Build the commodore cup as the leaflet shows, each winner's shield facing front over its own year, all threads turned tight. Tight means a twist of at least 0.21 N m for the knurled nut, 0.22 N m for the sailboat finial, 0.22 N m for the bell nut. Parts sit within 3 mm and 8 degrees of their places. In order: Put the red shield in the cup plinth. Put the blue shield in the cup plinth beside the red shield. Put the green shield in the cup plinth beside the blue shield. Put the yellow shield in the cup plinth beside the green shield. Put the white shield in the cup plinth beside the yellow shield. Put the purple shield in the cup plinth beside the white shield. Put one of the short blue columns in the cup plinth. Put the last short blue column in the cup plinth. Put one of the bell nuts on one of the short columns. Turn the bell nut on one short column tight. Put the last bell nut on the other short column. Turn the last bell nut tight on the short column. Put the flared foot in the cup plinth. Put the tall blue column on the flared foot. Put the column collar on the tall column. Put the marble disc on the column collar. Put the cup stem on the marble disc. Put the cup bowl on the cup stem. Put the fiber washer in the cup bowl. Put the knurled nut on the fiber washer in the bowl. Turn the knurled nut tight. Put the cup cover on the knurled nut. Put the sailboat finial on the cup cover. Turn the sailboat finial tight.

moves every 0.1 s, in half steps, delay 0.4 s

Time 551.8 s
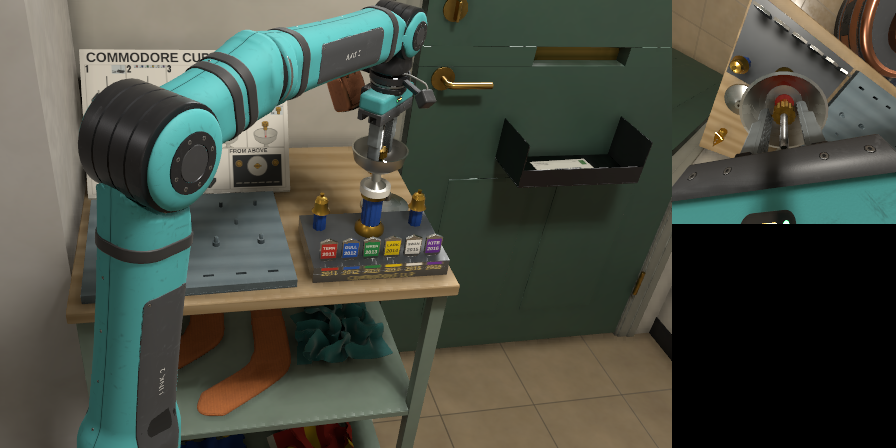C534 R535653528500600500462500407035

hold
hold
R498496498500546500493
R498496498500590500500
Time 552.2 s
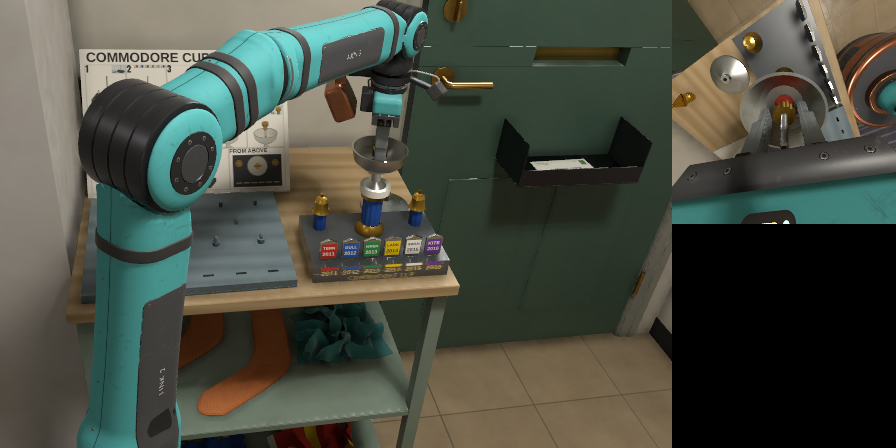C534 R536653528500600500494500400035

R498498498500624500493
R498498499500636500500
R497498499500638500493
R499498498500638500504
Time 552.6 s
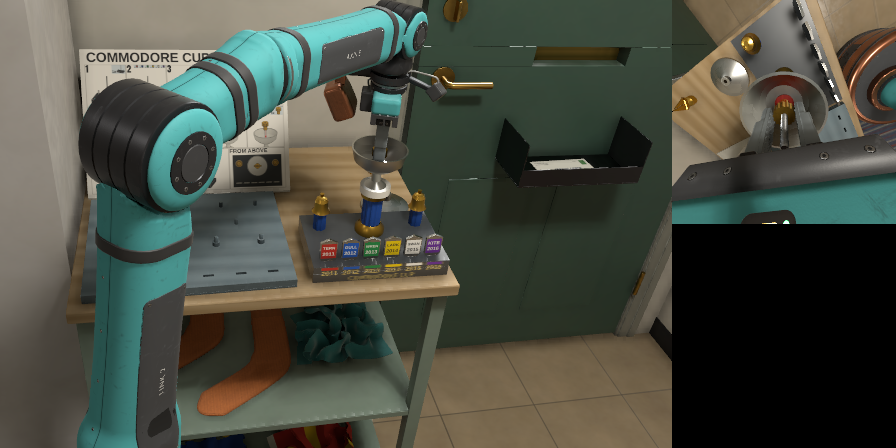C534 R536653528500600500474500403028

R499498499500638500500
R498498499500638500500
R498498499500640500500
R498498498500638500500
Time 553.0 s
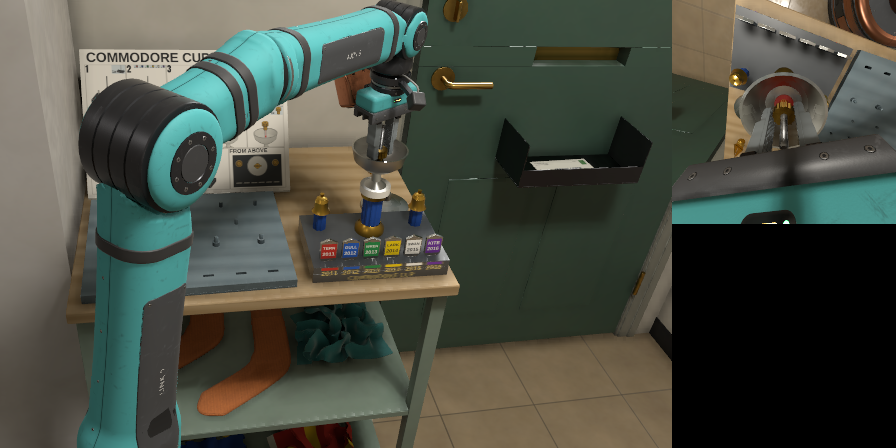C534 R536653528500600500414500449027

R498498498500638500500
R498498499500638500500
R497498499500640500500
R497498500500640500500
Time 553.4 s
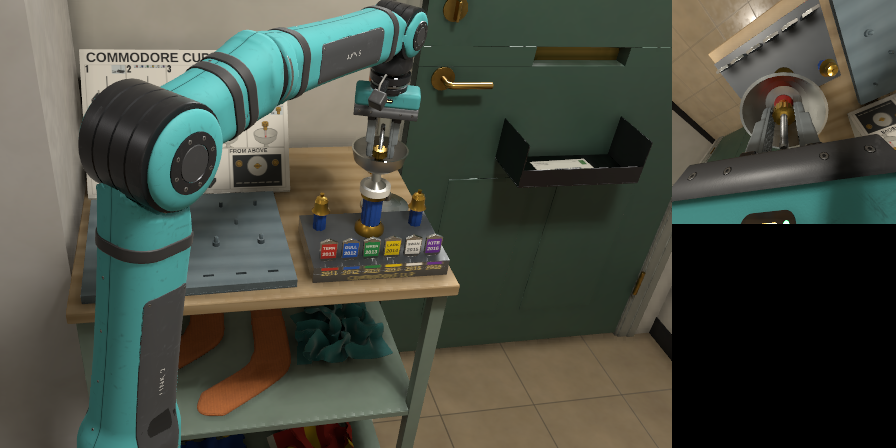C534 R536653528500600500404500526027

R496498499500640500500
R497498498500638500500
R496498499500638500500
R496498500500632500500
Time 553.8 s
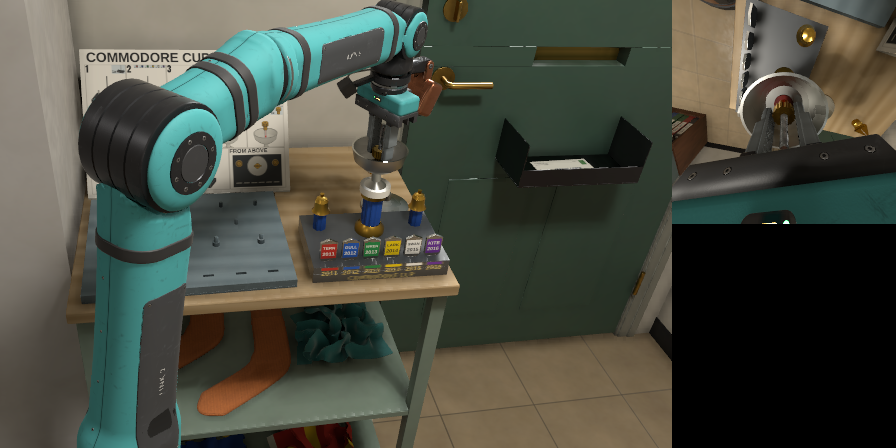C534 R536653528500600500451500587027

R498498498500596500500
hold
R499498498500520500500
hold
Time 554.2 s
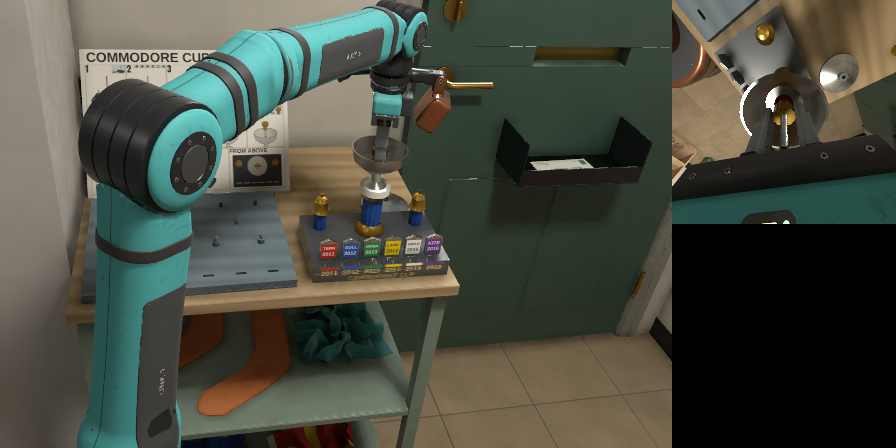C534 R536654528500600500527500596027

hold
hold
R497496499502544499500
R497496499500580500500
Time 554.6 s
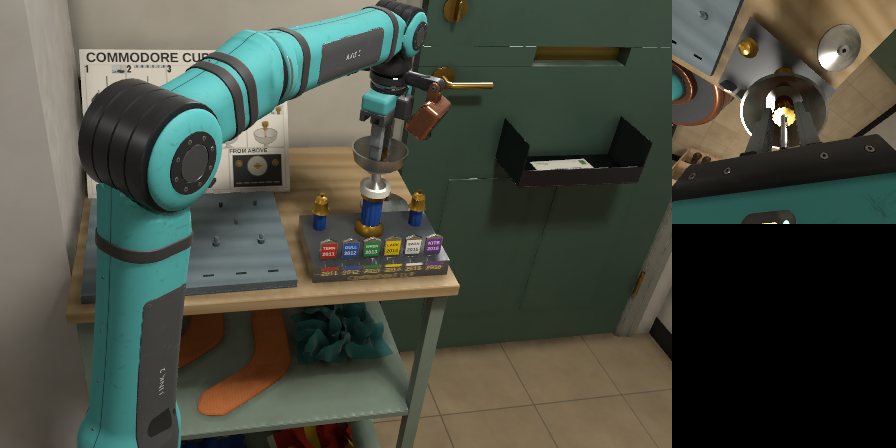C534 R536654528500600500548500588027

R497496499500580500500
R499498498500548500500
R499498499500518500504
hold
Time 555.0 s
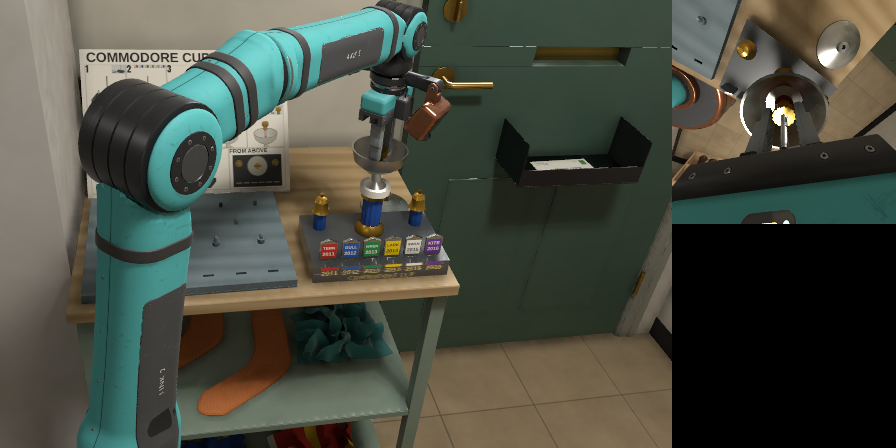C534 R535654528500600500563500577027

hold
hold
hold
hold
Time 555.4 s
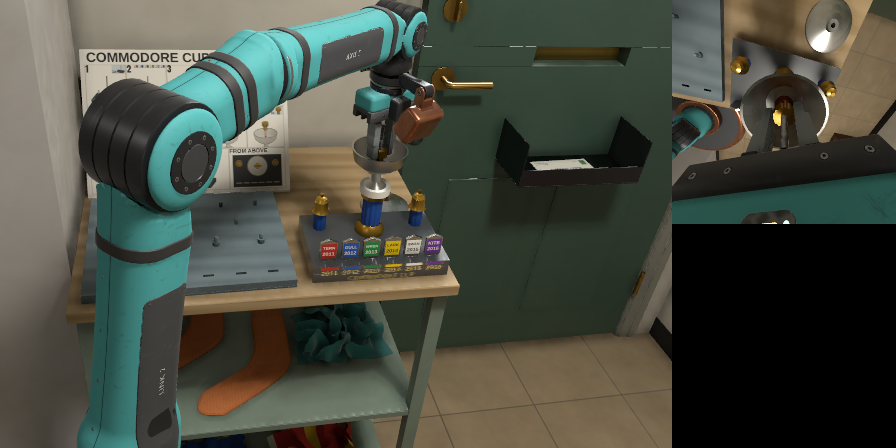C534 R535654528500600500578500563026

R498498499500546500500
R498498499500582500500
R500498497500580500500
R499498497500550500500
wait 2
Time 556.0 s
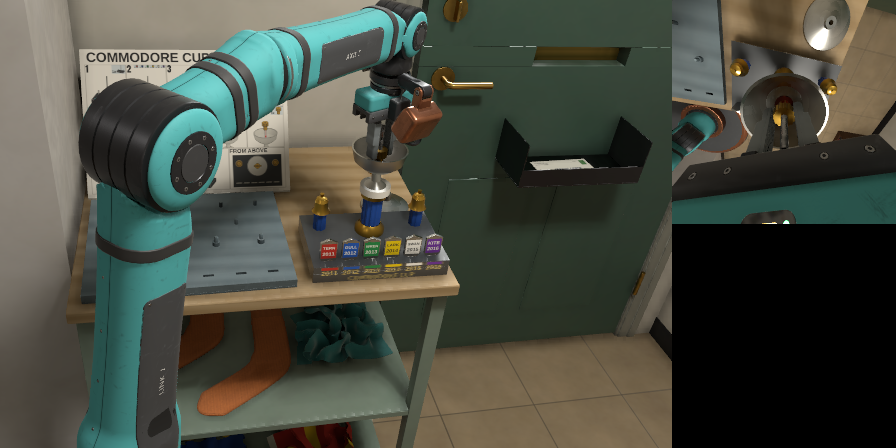C534 R535654528500600500588500547025

hold
hold
R498496499500546500500
R498496499500582500500
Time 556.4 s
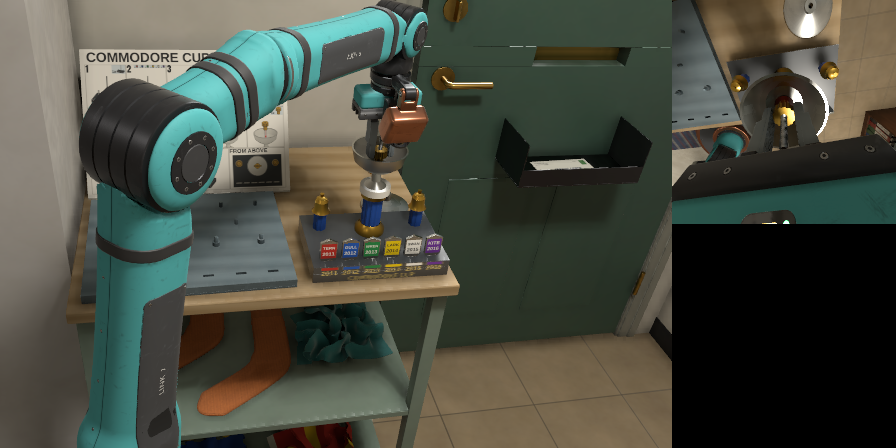C534 R536654528500600500596500528026

R499496498500582500500
R498498498502550500504
hold
hold
hold
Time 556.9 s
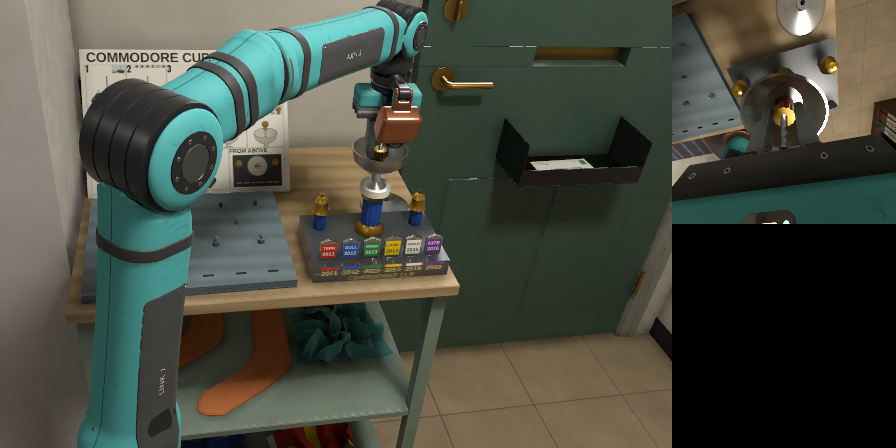C534 R536654528500600500600500503028

hold
hold
hold
R498498498500500500514
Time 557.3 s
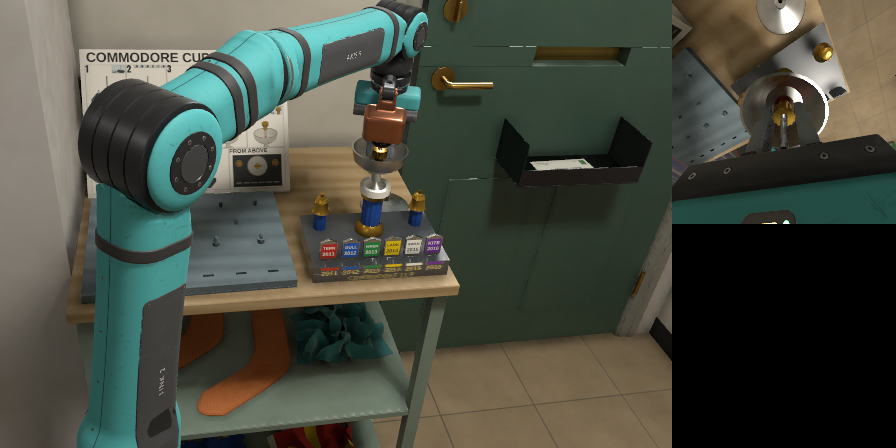C534 R536654528500600501599500489027

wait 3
R498478498
R498446500
R505430526496484498500
R516442569492456499500
